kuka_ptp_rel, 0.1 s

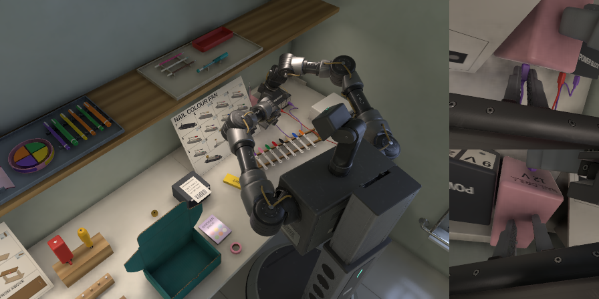R joints 107 22 -114 72 -57 17 101, 696 -181 850, 27 25 -93, -69 72 0, 25. L joints 97 -14 -111 67 -43 -14 13, 628 -191 788, 50 -40 -77, 19 -82 55, 11. Torso joints 559. Base. Camera -372 702 2030, 57 -36 -74, -54 -84 0

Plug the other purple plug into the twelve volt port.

R: GRIP(25.7)
L: GRIP(33.7)
